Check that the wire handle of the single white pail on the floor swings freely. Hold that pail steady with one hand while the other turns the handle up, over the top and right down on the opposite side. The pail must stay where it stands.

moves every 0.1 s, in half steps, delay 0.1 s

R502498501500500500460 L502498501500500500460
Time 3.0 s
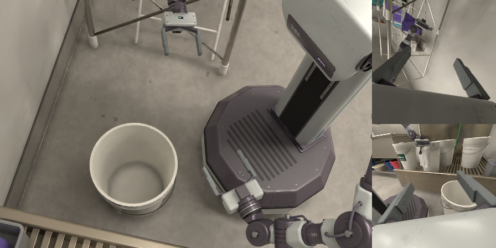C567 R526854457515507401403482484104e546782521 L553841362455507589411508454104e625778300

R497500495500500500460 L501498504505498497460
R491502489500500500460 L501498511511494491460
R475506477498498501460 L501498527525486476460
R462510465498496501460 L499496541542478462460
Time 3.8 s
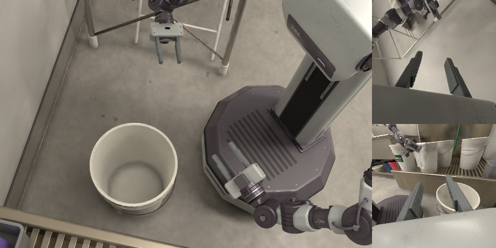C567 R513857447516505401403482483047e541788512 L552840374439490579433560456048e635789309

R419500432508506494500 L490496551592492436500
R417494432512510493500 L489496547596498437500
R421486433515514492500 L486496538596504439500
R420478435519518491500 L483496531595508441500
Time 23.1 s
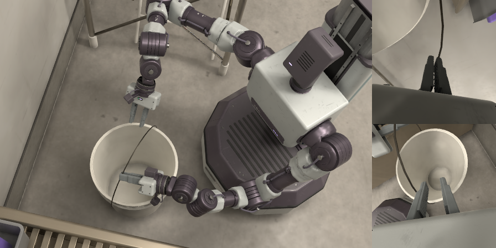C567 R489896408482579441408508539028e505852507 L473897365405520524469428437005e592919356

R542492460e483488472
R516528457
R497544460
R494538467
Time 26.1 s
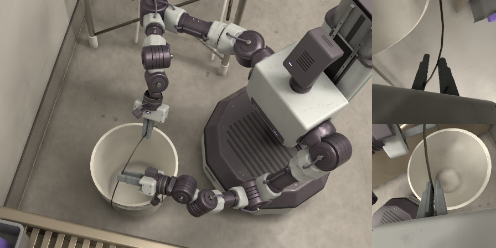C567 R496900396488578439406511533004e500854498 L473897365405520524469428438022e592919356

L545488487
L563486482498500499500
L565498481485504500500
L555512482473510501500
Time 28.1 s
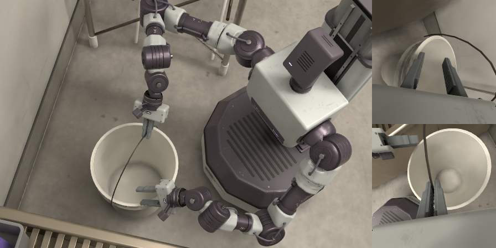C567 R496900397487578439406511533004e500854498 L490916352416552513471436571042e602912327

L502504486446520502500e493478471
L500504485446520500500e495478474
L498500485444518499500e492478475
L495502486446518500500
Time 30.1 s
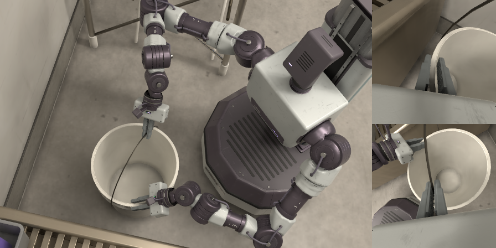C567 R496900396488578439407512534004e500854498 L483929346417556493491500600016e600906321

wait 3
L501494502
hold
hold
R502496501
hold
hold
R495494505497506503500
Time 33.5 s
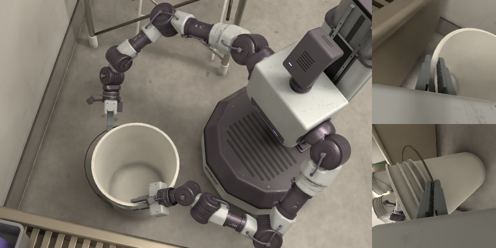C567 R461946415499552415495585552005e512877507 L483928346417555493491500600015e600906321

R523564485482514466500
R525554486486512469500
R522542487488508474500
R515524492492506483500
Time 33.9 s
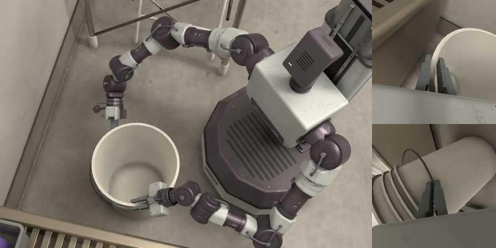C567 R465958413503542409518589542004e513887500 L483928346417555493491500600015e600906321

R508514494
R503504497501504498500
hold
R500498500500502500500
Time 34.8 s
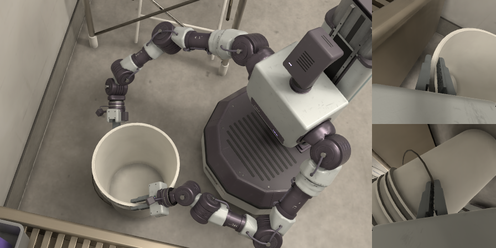C567 R467961412504539408524589539004e514891497 L483928346417555493491500600015e600906321

hold
hold
R499496502 L501496502500502500527
R500492508
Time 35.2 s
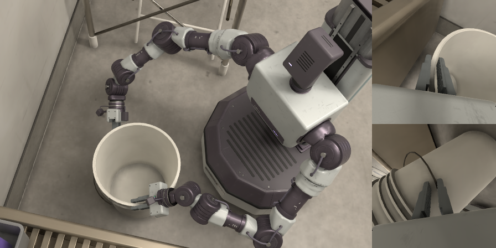C567 R467961412503539408524589539016e514891497 L483929346417556494492500600015e600906321

R498488522
R498484539
R492480558 L508494500
R486478573 L518486501
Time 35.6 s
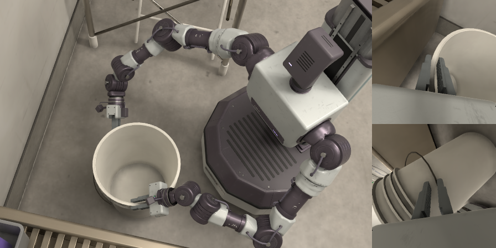C567 R466959417503539408524589539016e514890499 L483928347417555494492500600017e600906321

R480478582500500500540 L537478500e519498482
R475480584500500500540 L559466497
R476482572500500500540 L579458493500500500534
R482486551500500500537 L588456491
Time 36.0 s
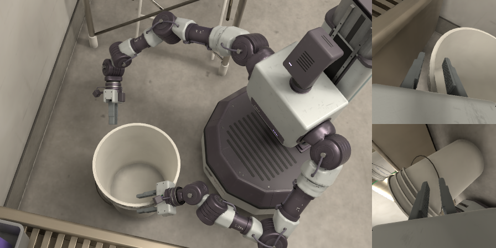C567 R462956432503539408524589539026e514885504 L491923347417555494493500600043e603906318

R490492530 L593460486
L594462482
L593466478e537462450
L590468475
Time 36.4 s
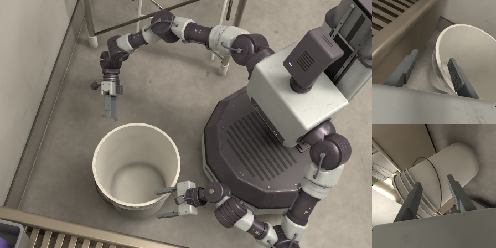C567 R460955438503539408524589539059e513883503 L509916344417555495493500600070e612905312

L579474476
L559484483
L534492489
L516496494
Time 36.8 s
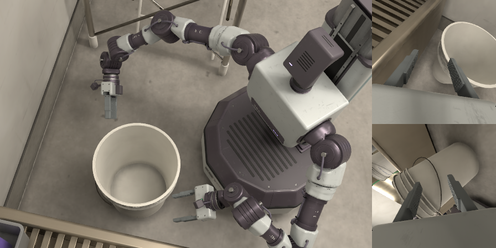C567 R460955438503539408524589539059e512883503 L522911341417555494493500600070e619897303

hold
hold
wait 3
L500500500
R500500500
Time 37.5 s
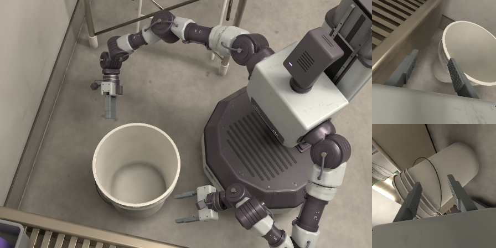C567 R460955438503539408524589539059e512883503 L523911340417556494493500600070e620895302

hold
hold
R502496501
hold
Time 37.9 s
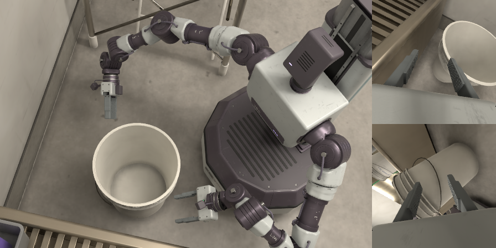C567 R460955438503539408524589539059e512883503 L523912340417556494493500600070e620896302

hold
hold
hold
hold
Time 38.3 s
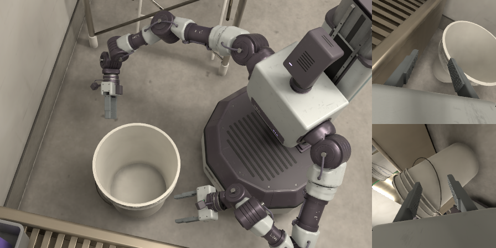C567 R460955438503539408524589539059e512883503 L523912340417556494493500600070e620896302

hold
hold
hold
hold
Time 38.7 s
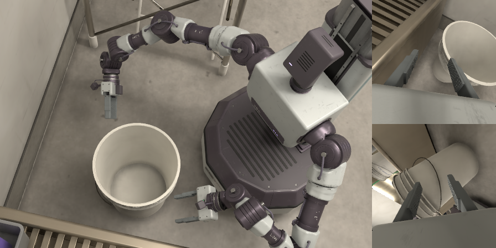C567 R460955438503539408524589539059e512883503 L523912340417556494493500600070e620896302

done
